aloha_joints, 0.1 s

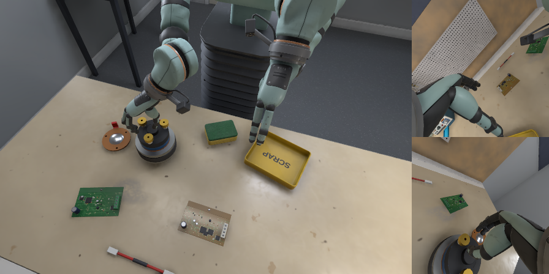R joints 49 -2 -9 82 28 -147 127, 567 -147 891, -1 -1 -100, 52 -85 0, 34, tips 13 17 104, 18 62 105, 3 65 105. L joints 53 -9 6 106 43 -145 61, 548 121 1010, 0 0 -100, -100 0 0, 81, tips 13 10 103, 18 -89 104, 3 -90 105. Torso joints 242. Base. Camera 851 103 1353, -54 -17 -82, -32 95 2
[0.921, -0.151, 0.106, 1.858, 0.746, -2.537, 1.073, 1.00, 0.013, 0.010, 0.103, 0.018, -0.089, 0.104, 0.003, -0.090, 0.105, 0.862, -0.042, -0.165, 1.437, 0.495, -2.572, 2.209, 0.42, 0.013, 0.017, 0.104, 0.018, 0.062, 0.105, 0.003, 0.065, 0.105, 0.242, 0.000, 0.000, 0.000]

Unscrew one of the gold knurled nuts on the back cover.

[0.923, -0.155, 0.109, 1.861, 0.747, -2.543, 1.074, 1.00, 0.013, 0.010, 0.103, 0.018, -0.089, 0.104, 0.003, -0.090, 0.105, 0.909, -0.043, -0.169, 1.354, 0.525, -2.587, 2.311, 0.31, 0.014, 0.027, 0.102, 0.018, 0.056, 0.104, 0.003, 0.061, 0.104, 0.241, 0.000, 0.000, 0.000]
